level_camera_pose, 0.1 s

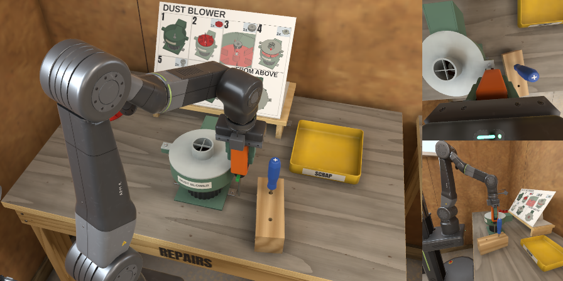R 52 805 756, 2 100 9, 96 0 -28, 42. Base. Camera 997, -2 70 71, 100 3 0
R513701439502600509596500472042 B500500500

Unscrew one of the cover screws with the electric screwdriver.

R513700438502600509596500472032
